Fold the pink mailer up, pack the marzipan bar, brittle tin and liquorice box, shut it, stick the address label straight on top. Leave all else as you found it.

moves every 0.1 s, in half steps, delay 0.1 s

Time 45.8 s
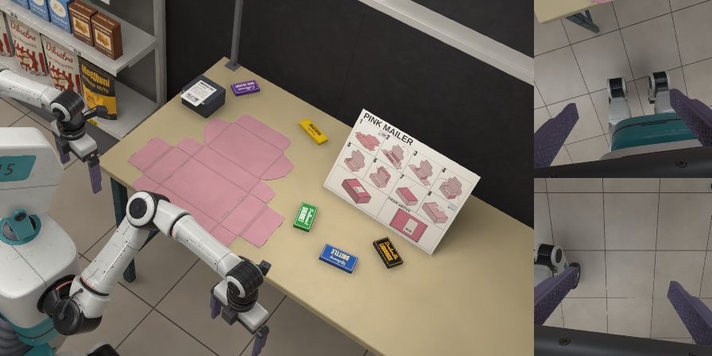C551 R520852414500600500574500432128e464798462 L409841518500600500574500433128e342788548

hold
R500496500 L500496500
R500486500e500488500 L500486500e500486500
R500474500e500472500 L500474500e500472500
R500464500e500462500 L500464500e500462500
R500454500e498458499 L500454500e501460498
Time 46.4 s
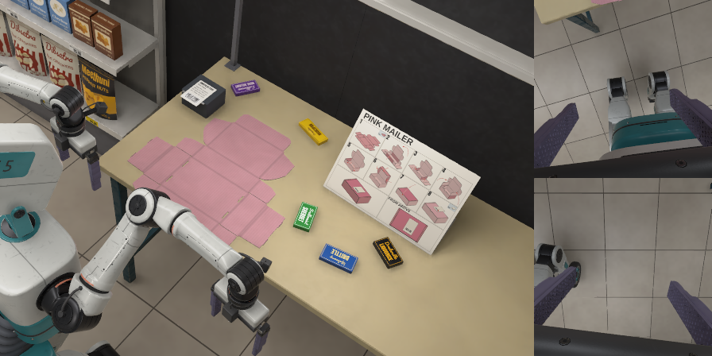C551 R520848414500600500574500432128e464795462 L409837518500600500574500433128e342785548

R500450500e500458497 L500450500e501458498
R500456500e501460498 L500456500e500458500
R500458500e500458500 L500458500e500458500
R500458500e500458500 L500458500e500458500
R500458500e500458500 L500458500e500458500
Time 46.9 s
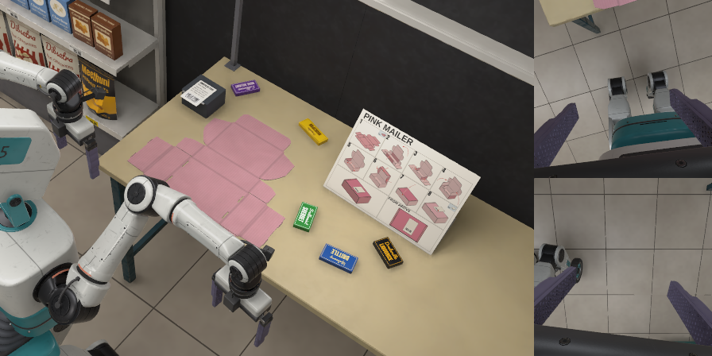C551 R520835414500600500574500432128e464783462 L409824518500600500574500433128e342774547

R500460500e500458500 L500460500e500458500
R500460500e500458500 L500460500e500458500
R500458500e500458500 L500458500e500458500
R500460500e500460500 L500460500e500458500
R500458500e500460500 L500458500e500460500
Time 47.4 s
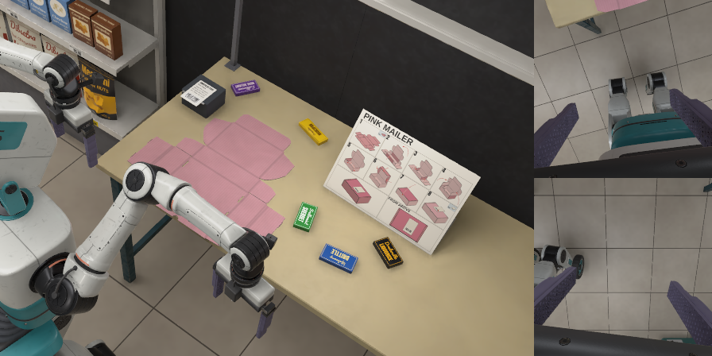C551 R520824414500600500574500432128e464771462 L409812518500600500574500433128e342762547

R500462500e500460500 L500462500e500460500
R500462500e500460500 L500462500e499460502
R500466500e500462503 L500466500e499460502
R500476500e500466503 L500476500e499466504
R500490500 L500490500e500482503
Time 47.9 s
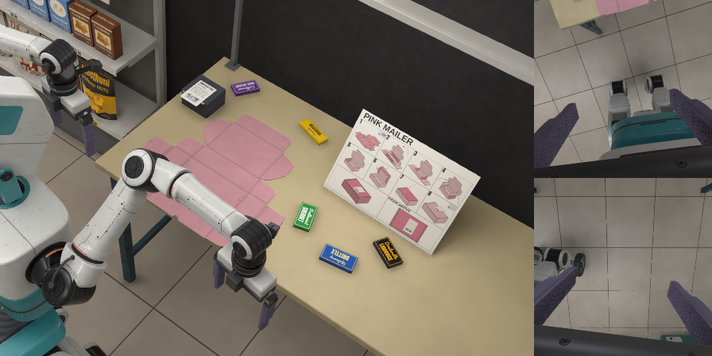C551 R520814414500600500574500432128e464760462 L409802518500600500574500433128e342751547

hold
hold
hold
hold
R500498500 L500498500
B500500493
